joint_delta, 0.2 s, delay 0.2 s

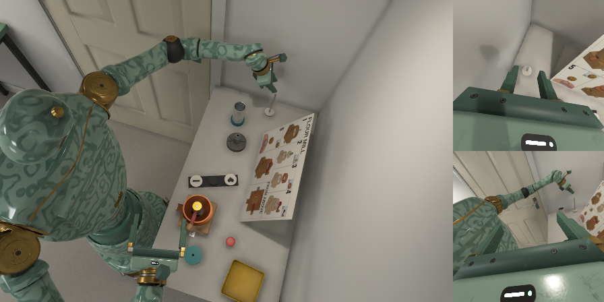R joints 48 38 -24 116 -74 80 -55, 373 -75 434, -23 97 -7, 96 21 -18, 110. L joints 66 67 -53 66 -133 75 -15, 576 609 220, 50 17 -85, 19 -98 -8, 40. Torso joints 377. Base. Camera 535 -202 1260, -6 41 -91, 96 27 6

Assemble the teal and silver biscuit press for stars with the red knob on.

L445483522483505423605500 B500500500
